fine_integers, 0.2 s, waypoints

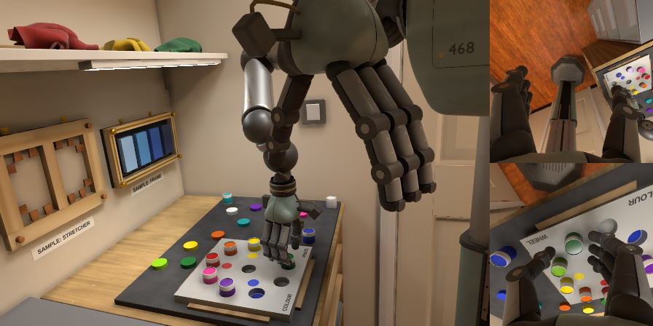R 242 -363 934, 0 1 -100, 97 26 0, 53, tips 0 -35 145, 23 34 146, 0 35 147, -23 34 146. L 486 -24 1264, 0 0 -100, 0 -100 0, 126, tips 0 76 145, 23 -74 147, 0 -74 147, -23 -74 147. Base. Camera 724 174 1357, -56 -79 -27, -80 60 -9
24239,-36251,93444,-19106,-24868,-54,5313,0,-3535,14527,2303,3431,14632,0,3548,14690,-2303,3431,14631,48569,-2382,126368,-31394,2,34,12610,0,7573,14486,2303,-7403,14656,0,-7403,14656,-2303,-7404,14656,0,0,0

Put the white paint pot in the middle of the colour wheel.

21521,-37568,95577,-19326,-24683,-32,5918,0,-3908,14524,2303,3752,14629,0,3828,14691,-2303,3753,14629,48566,-2371,126370,-31406,1,14,12610,0,7573,14486,2303,-7403,14656,0,-7403,14656,-2303,-7404,14656,4,3,2
